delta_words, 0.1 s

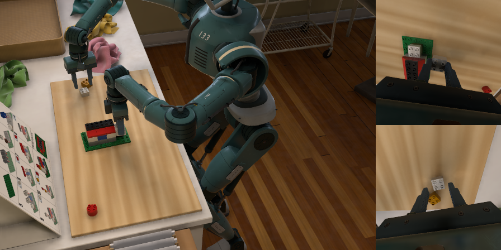R -371 1169 1578, 0 100 0, -89 0 -45, 47. L -196 1126 1277, 0 100 0, 24 0 -97, 31. Base. Camera 2035, 2 66 75, 100 -3 0

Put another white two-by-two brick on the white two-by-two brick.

R right 0 L left 10 up 12 away 40 ccw 4 close 13 B500500500
